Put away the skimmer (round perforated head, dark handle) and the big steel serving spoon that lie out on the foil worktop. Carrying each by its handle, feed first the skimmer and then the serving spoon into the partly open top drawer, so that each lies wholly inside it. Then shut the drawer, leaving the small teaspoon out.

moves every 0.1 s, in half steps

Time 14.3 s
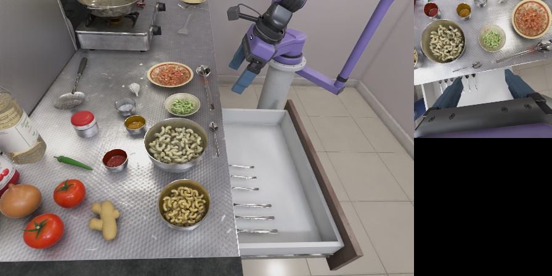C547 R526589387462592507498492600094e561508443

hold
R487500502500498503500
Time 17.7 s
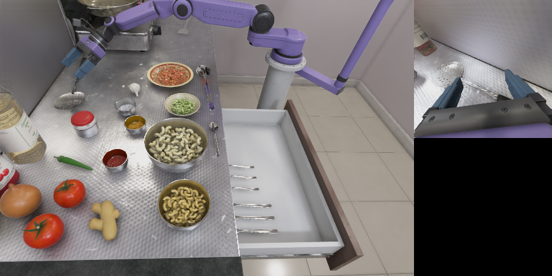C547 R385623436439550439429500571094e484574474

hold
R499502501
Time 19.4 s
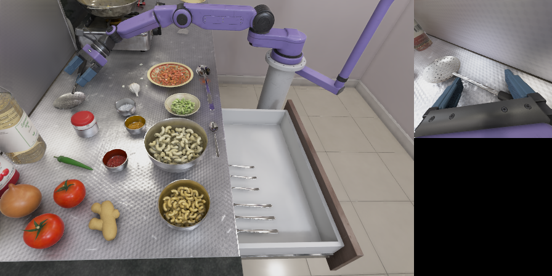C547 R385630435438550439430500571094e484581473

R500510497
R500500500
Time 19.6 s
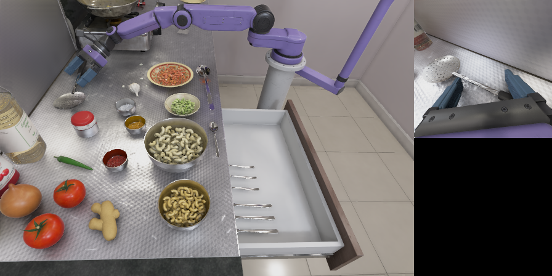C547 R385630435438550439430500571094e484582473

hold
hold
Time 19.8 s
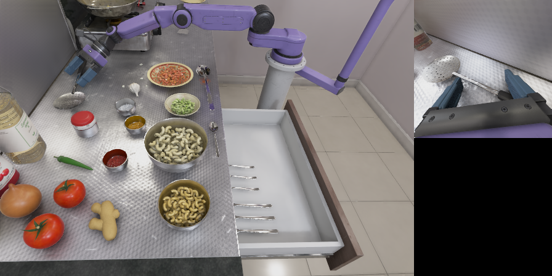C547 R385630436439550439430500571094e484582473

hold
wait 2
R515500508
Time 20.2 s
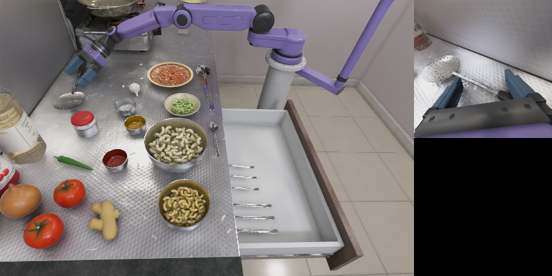C547 R385630436439550439430500571094e484582473

R532498518500498500500
R547498531500496500500
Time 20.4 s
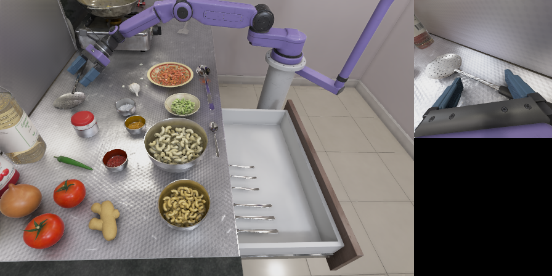C547 R388630437439550439429500571094e485574475

R558500531500496500500
R567502527500496500500e515428522
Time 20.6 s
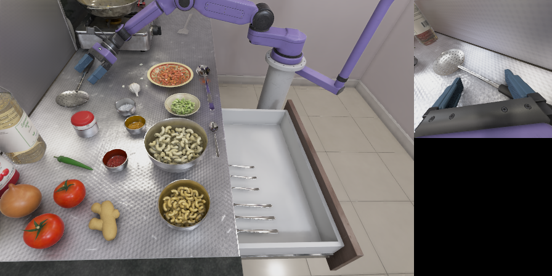C547 R394630441439550438428500570094e486566479

R571502520501494499500e515436510
R570504514501494499500e515444508
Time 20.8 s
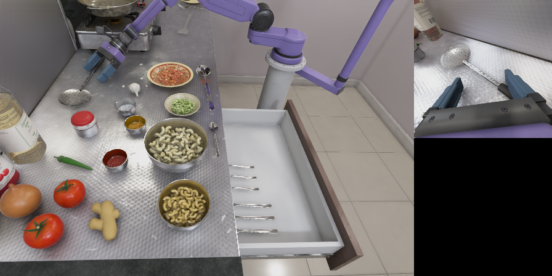C547 R402630443441550437427500568094e488558480

R570502509500494500500
R568502504499494499500
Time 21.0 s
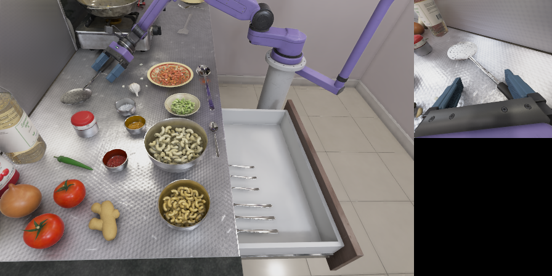C547 R409630445442550436426499567094e490553481

R565502499
R553502494501496499500
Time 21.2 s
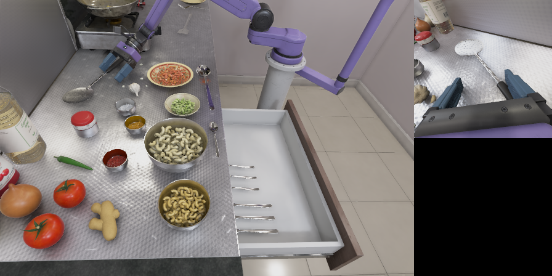C547 R417630445443549435425500566094e492549482

R544504493501496499500
R535502494500496500500
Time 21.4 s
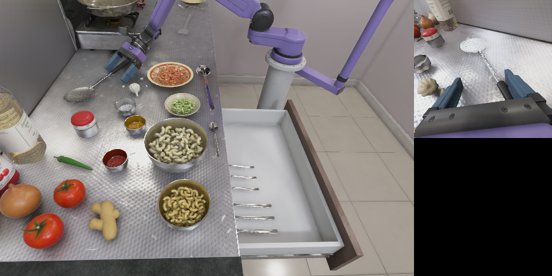C547 R421630444444550434424499565094e493546481

R529502494
hold
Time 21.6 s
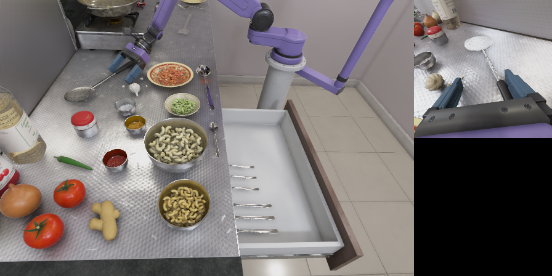C547 R425630444444550434423499564094e494545481

R504500498
hold
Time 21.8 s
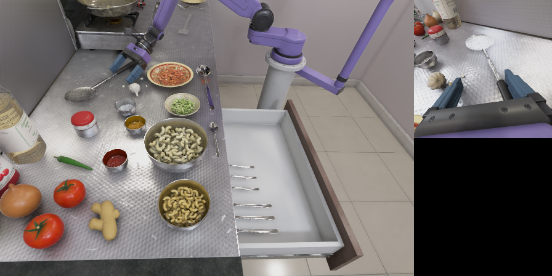C547 R425630443444550434423499564094e494545481

hold
R500500500499500499460
R500500500499500499460
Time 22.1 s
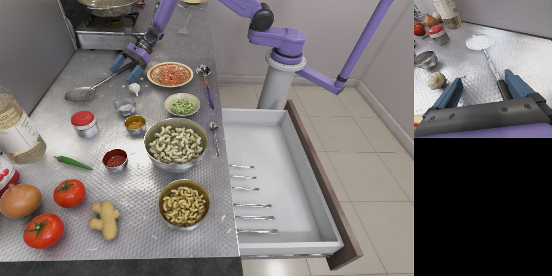C547 R425630443444550433423500564094e494545481

R500500500500500500460
hold
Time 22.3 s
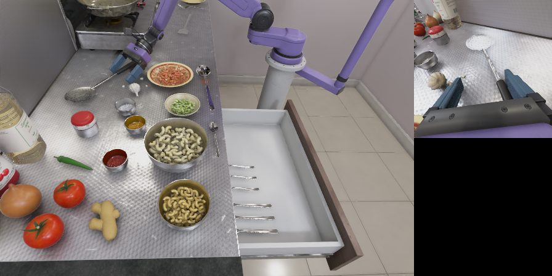C547 R425630443445550433423500564080e494545481

R500500500500500500460
R500500500500500500460
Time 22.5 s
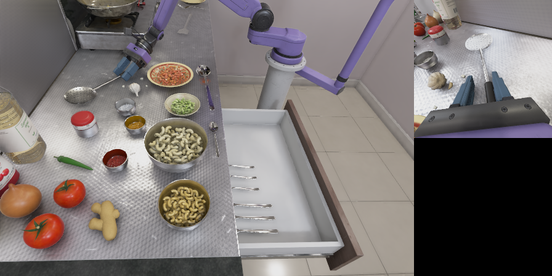C547 R425630443445550433423500564040e494545481

R500500500500500500461
hold
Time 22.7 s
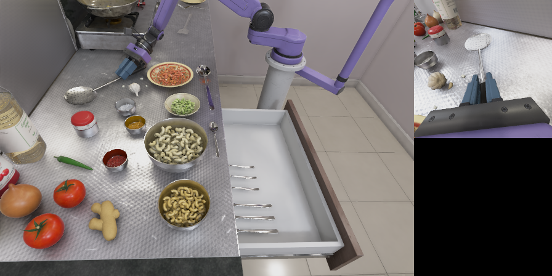C547 R425630443444550433423500564017e494545481

R500498500
R501486499
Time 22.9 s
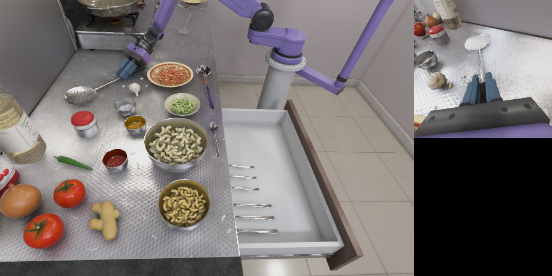C547 R426629443445550433423500564017e494545481

R503472497500498500500
R508458491
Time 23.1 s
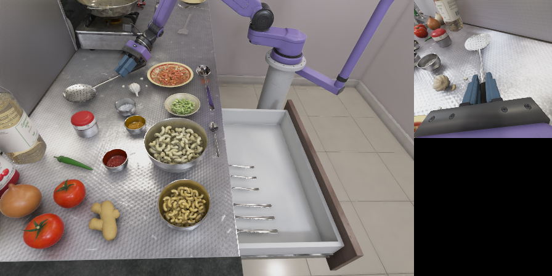C547 R426626443445550433423500563017e495542481

R515450486500496500500
R520452483499494501500
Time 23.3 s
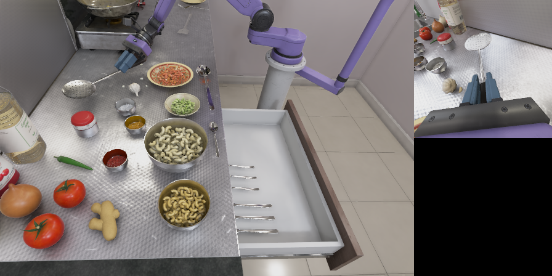C547 R428620441446550432422500562017e498538481

R522462482497494500500
R519472482
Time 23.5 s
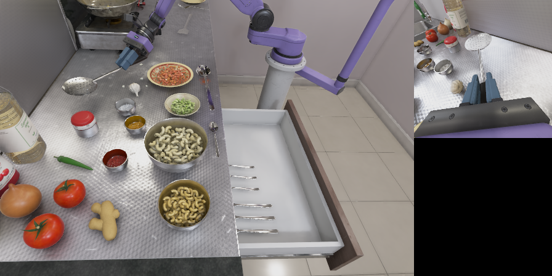C547 R430616439447549431420500561017e501535480

R515482486500496500500
R509492492
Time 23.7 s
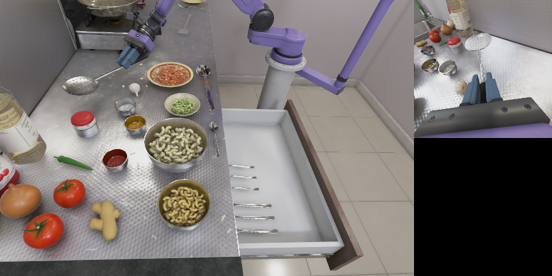C547 R432615438448550430420500560017e502533479

hold
hold
hold
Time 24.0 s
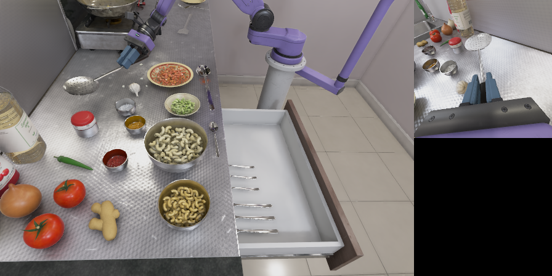C547 R432615438448550430420500560017e502533479

R512488489499498501500
R530478476497494500500
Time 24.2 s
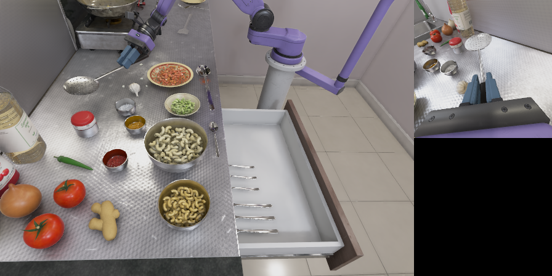C547 R433614437449549430419500559017e503532479

R549468460497490500500
R562462448496486502500
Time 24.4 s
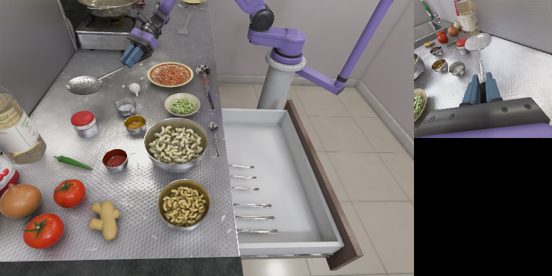C547 R438610433451548427417501556017e506528477

R574462438496484502500
R581466433497484500500
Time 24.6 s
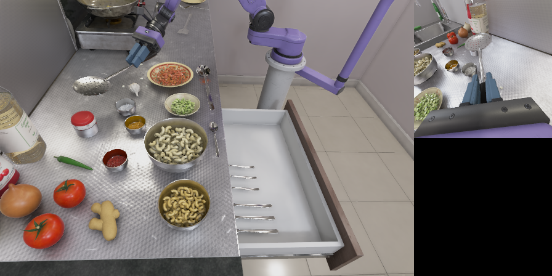C547 R446606426455547424414501551017e511524474

R585470428497482500500
R585476428497482503500
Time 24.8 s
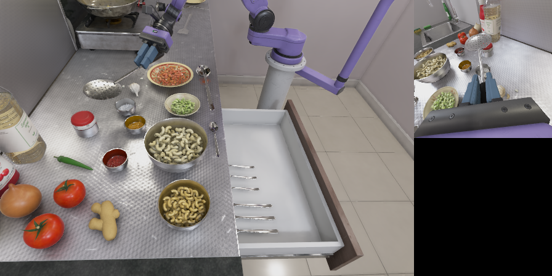C547 R456603419460547421411501546017e516520471

R586480427496482502500
R588484428497482500500
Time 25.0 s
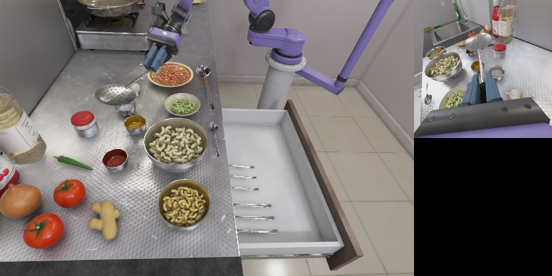C547 R465600411465545418408501540017e521518467

R589490430499482499500
R589494430499484499500
